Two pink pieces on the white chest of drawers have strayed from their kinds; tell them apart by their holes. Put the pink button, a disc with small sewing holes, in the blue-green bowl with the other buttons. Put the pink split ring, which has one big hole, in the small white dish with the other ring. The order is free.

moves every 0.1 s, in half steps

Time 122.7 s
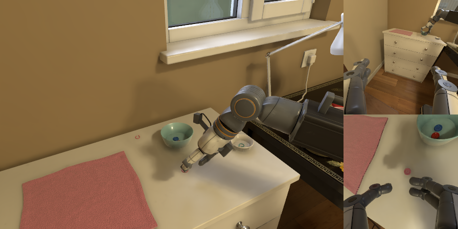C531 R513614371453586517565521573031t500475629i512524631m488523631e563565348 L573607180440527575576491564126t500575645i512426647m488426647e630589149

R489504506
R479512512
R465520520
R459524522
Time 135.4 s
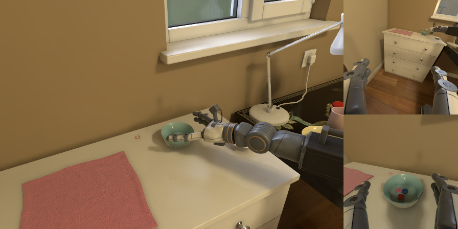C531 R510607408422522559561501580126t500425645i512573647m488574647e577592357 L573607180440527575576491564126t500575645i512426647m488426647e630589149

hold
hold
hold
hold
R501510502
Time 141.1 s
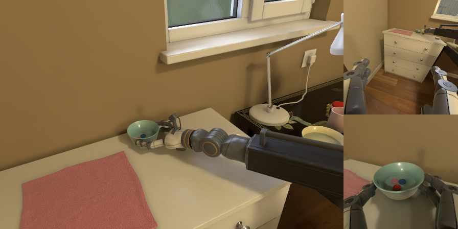C531 R480618415419524554556500583089t500444645i512554647m488545646e549601367 L573607180440527575576491564126t500575645i512426647m488426647e630589149

R517496487499500496500
R530494476495500493500
R539494466495500491500
R547492461495500491500
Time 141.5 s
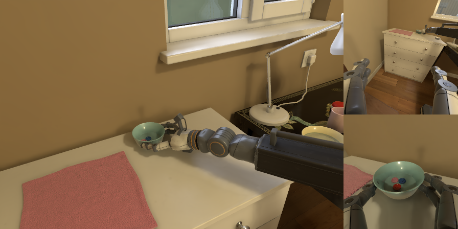C531 R486618410421530553556500583088t500444645i512554647m488544647e554598364 L573607180440527575576491564126t500575645i512426647m488426647e630589149

R550494458496500495500
R552496457497500497500
R552496457
R552496457
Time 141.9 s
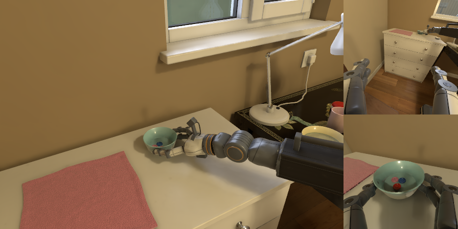C531 R495618403422532553556500583088t500444645i512554647m488544647e563596356 L573607180440527575576491564126t500575645i512426647m488426647e630589149

R552496457499500498500
R554498456
R554498456
R552498457
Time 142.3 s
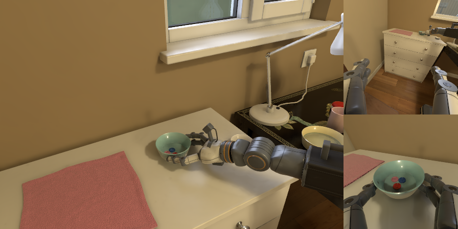C531 R507618393422533553556500583088t500444645i512554647m488544647e574596348 L573607180440527575576491564126t500575645i512426647m488426647e630589149

R552496457497500499500
R552498457
R552498457
R552498457499500498500
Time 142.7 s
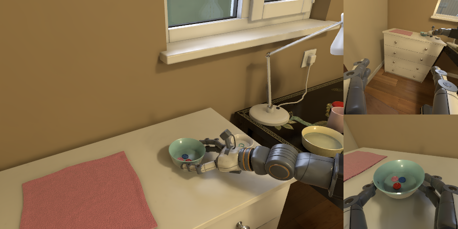C531 R517618385422534553556501583087t500444645i512554647m488544647e584595340 L573607180440527575576491564126t500575645i512426647m488426647e630589149

R552496457
R552496457
R552498457
R549498458499500498500
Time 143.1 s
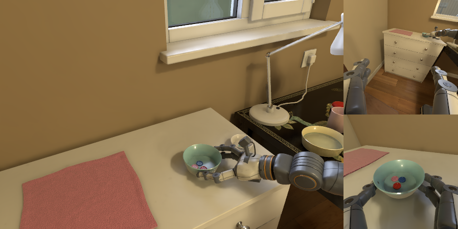C531 R528618376422535553556500583087t500444645i512554647m488544647e595595332 L573607180440527575576491564126t500575645i512426647m488426647e630589149

R545498462
R536498472
R526498479
hold
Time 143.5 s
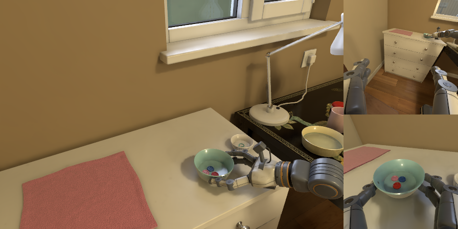C531 R534618371423535553556500583087t500444645i512554647m488543647e602594326 L573607180440527575576491564126t500575645i512426647m488426647e630589149

R505496496
hold
hold
hold
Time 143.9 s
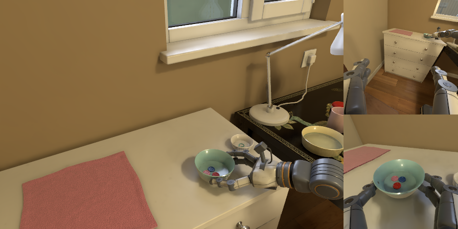C531 R535618371423535552556500583087t500444645i512554647m488543647e603594326 L573607180440527575576491564126t500575645i512426647m488426647e630589149

hold
hold
R502488499
R501478502t500516501i500486501m500492499
R493470515
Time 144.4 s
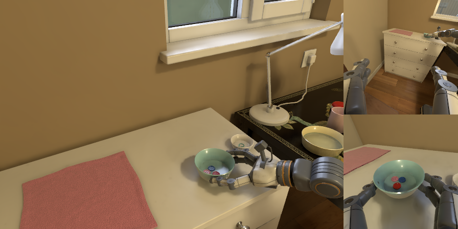C531 R534616371423536552556500583087t500444645i512554647m488543647e603593326 L573607180440527575576491564126t500575645i512426647m488426647e630589149

R480470533
R467480555
R456492572499502498500
R452496582
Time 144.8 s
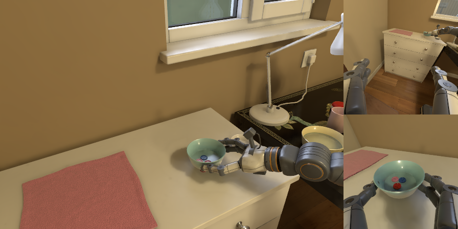C531 R528613380423536553556500583087t500445646i512554647m488544646e596590334 L573607180440527575576491564126t500575645i512426647m488426647e630589149

R450496583
R452498582500502500500
R452500582
R452498582500504500500
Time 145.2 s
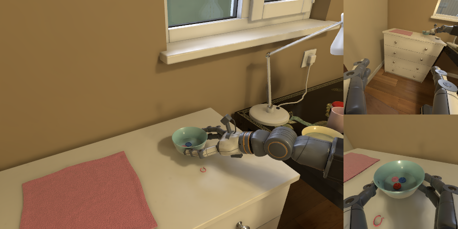C531 R518613397424537553557500582087t500445646i512554647m488544646e584590349 L573607180440527575576491564126t500575645i512426647m488426647e630589149

R454500577
R464510563500502500500
R477520541
R491524521
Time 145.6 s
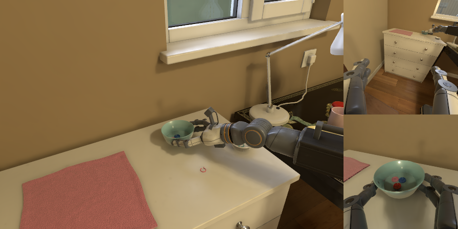C531 R509616410425538554558500581087t500445646i512554647m488544646e575592361 L573607180440527575576491564126t500575645i512426647m488426647e630589149

R498520507500500500500t500511501i500489501m500493500
R502512499t500504500i500496500m500498500
Rt500499500i500501500m500501500
Rt500498500i500502500m500503500
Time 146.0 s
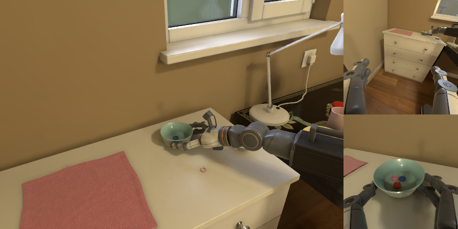C531 R509619411425538554558500581089t500444646i512555647m488544646e574594362 L573607180440527575576491564126t500575645i512426647m488426647e630589149

Rt500496500i500504500m500504500
Rt500496500i500504500m500505500
Rt500494500i500508500m500515500
Rt500496500i500505500
Rt500498500i500501500
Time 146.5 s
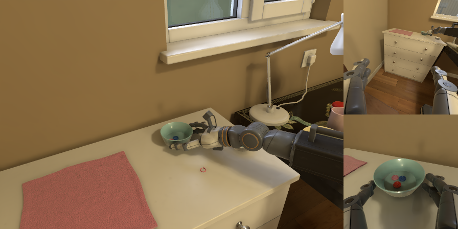C531 R509619411425538554558500581105t500438646i512562647m488557647e574594362 L573607180440527575576491564126t500575645i512426647m488426647e630589149

hold
Rt500501500
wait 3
R514490491
R527484481t500504500i500497500m500495500
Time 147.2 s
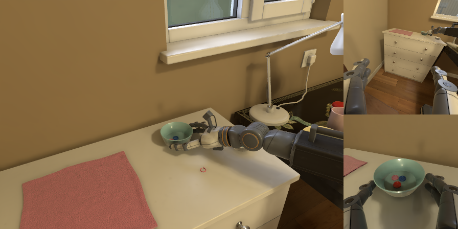C531 R510619410425538554558500581105t500438646i512561647m488560646e575594361 L573607180440527575576491564126t500575645i512426647m488426647e630589149

R543476467497500499500t500512500i500489500m500487500
R550472458495500493500
R542476457490500485500t500508500i500489500m500487499
R525484463485498478500t500505500i500489497m500488492
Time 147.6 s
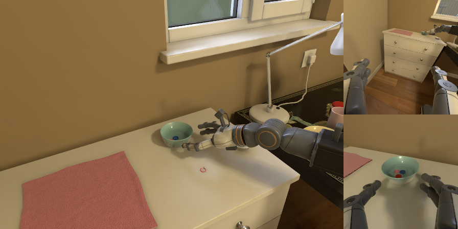C531 R518615403427543553558500581082t500449646i512550647m488547646e582588355 L573607180440527575576491564126t500575645i512426647m488426647e630589149

R510494471482498475500t500504500i500489493m500487488
R505498473481498473500t500506498i500488487m500488486
R503498473481500473500t500508494i500488486m500489491
R501498474483498472500t500509491i500489490m500490495
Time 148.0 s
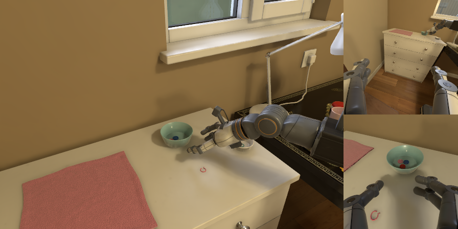C531 R520615397436562546558499582059t500456644i512534635m488531632e579579354 L573607180440527575576491564126t500575645i512426647m488426647e630589149

R502498476483498472500t500510488i500489496m500492499
R504498475481498471500t500511489i500492499
R504498475481500473500t500509493m500497500
R501498474481498473500t500507497
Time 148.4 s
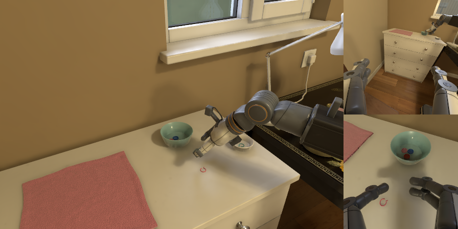C531 R521615392449578537557498582037t500470631i512524631m488523631e572571355 L573607180440527575576491564126t500575645i512426647m488426647e630589149

R502498476481498473500t500505499
R502498476481498471500t500505500
R504498475481498473500
R502500476481498473500t500502500
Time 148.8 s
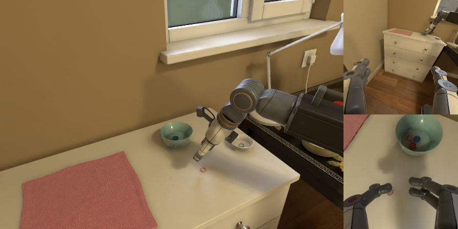C531 R522616387465590526555498583030t500475630i512523631m488523631e563565357 L573607180440527575576491564126t500575645i512426647m488426647e630589149

R504500475481498473500
R502500476483500472500
R502500476483500472500
R502500478484498474500
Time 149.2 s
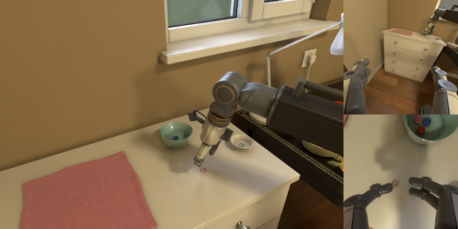C531 R522617382483597515555497584029t500476630i512523631m488523631e553562359 L573607180440527575576491564126t500575645i512426647m488426647e630589149

R502498482486498480500
R503498486488500485500
hold
hold
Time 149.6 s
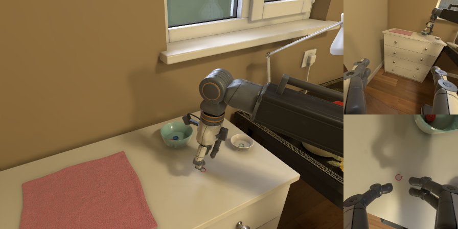C531 R523617379494600507554497584029t500476630i512523631m488523631e547560361 L573607180440527575576491564126t500575645i512426647m488426647e630589149

R502498499
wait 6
R500510500
R496522500
R493536498
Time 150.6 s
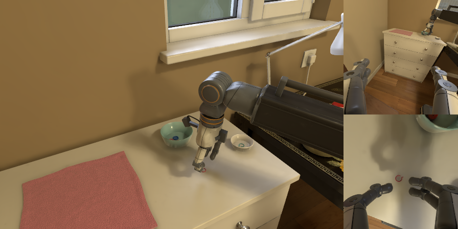C531 R523620379494600507554498584029t500476630i512523631m488523631e547563361 L573607180440527575576491564126t500575645i512426647m488426647e630589149

R495538498
R497534499
R500522500
R500512500
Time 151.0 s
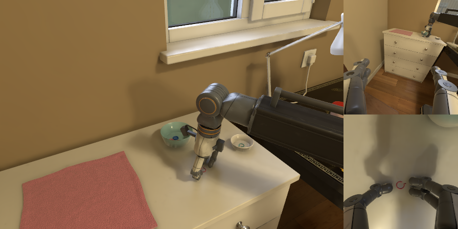C531 R521626378494600507554497584029t500476630i512523631m488523630e546569361 L573607180440527575576491564126t500575645i512426647m488426647e630589149

R502504499
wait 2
Rt500504500i500495500m500496501
hold
Ri500495500m500496501
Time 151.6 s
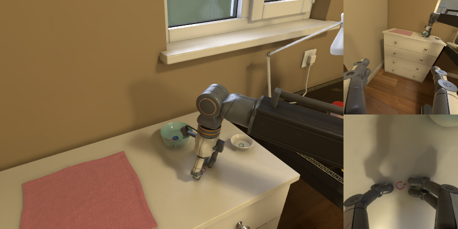C531 R522627378494600507554497584024t500479629i512520631m488520630e546569361 L574607180440527575576491564126t500575645i512426647m488426647e630589149

Rt500503501i500495500m500496501
Ri500495500m500496501
Rt500503500i500495500m500496501
Rt500503500i500495500m500496501
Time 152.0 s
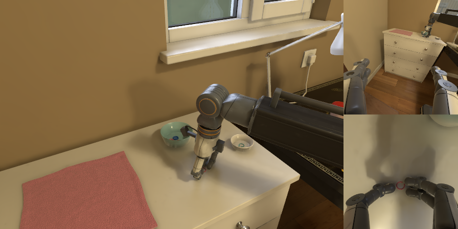C531 R521627378494600507554498584016t500482629i512514631m488516630e546569361 L574607180440527575576491564126t500575645i512426647m488426647e630589149

Rt500503500i500495500m500496501
Rt500503501i500495500m500496501
Rt500504501i500495500m500496501
Ri500495500m500496501
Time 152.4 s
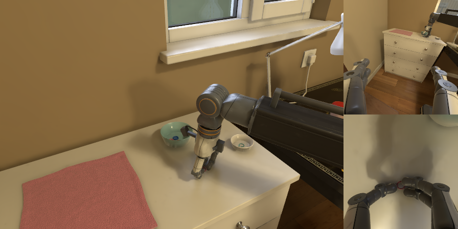C531 R521627378494600507554498584009t500485629i512510631m488512630e546569361 L574607180440527575576491564126t500575645i512426647m488426647e630589149

Rt500499500i500500499m500496501
Rt500498500m500495500
Rm500495500
Rm500495500
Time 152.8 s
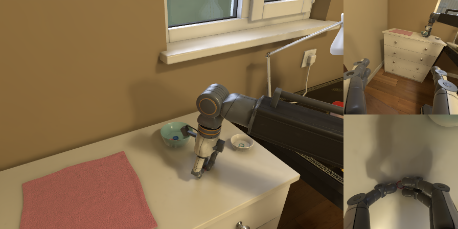C531 R522627379494600507554497584008t500484629i512510631m488508630e546569361 L574607180440527575576491564126t500575645i512426647m488426647e630589149

Rt500501500m500501501
Rt500503499i500498499m500501500
Rt500504499i500497499m500501500
hold
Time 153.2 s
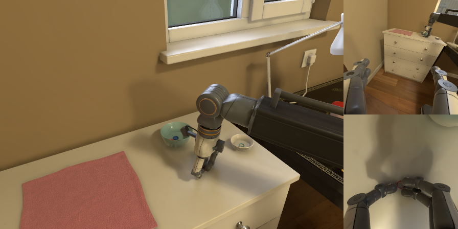C531 R522627378494600507554497584007t500485629i512510630m488507629e546569361 L574607180440527575576491564126t500575645i512426647m488426647e630589149

Rm500499500
hold
hold
R502494499
R502484499
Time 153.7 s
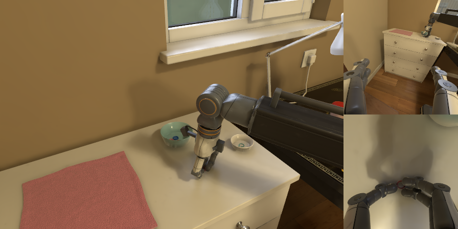C531 R521626378494600507554497584007t500485629i512511631m488508630e546569361 L573607180440527575576491564126t500575645i512426647m488426647e630589149

R503472501501500502500
R505462502504500505500i500495497
R519454512507502512500t500502500i500496498
R536450523509506518500
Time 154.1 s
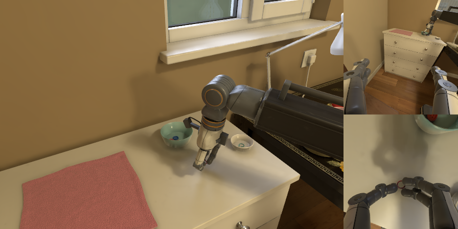C531 R523619380489599510555498584006t500486629i512511631m488508630e549564360 L573607180440527575576491564126t500575645i512426647m488426647e630589149

R559454538510510526500
R573464547511514530500
R586472558512516532500
R589482561511518530500
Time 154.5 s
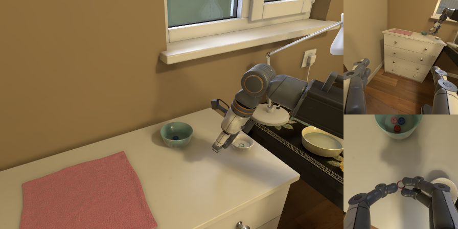C531 R537613390471594519562504578006t500486629i512511631m488508630e571560363 L573607180440527575576491564126t500575645i512426647m488426647e630589149

R587496561507518525500
R579508556503516520500
R559514544499512513500
R540512528498508507500
